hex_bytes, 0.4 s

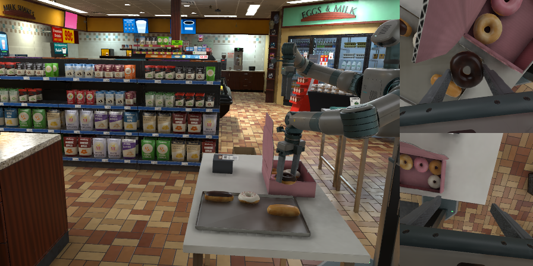R 495 215 1896, 0 100 0, 6 0 100, 128. L 384 509 1354, -6 100 7, 81 1 58, 79. Base. Camera 630, 0 23 97, 100 -2 0

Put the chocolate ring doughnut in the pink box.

804804803800800800000A75CBD8548278096E062D800800800
